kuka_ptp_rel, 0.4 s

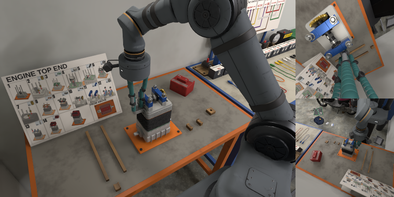R joints 65 -85 36 83 -20 73 79, 516 6 203, -1 1 -100, -98 -19 0, 26. Torso joints 788. Base. Camera 36 242 684, 65 -39 -65, -50 -87 2

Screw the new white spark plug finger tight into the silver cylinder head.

PTP_REL {A1 -2.94, A2 3.02, A3 -1.93, A4 3.39, A5 0.65, A6 -2.10, A7 -49.29}
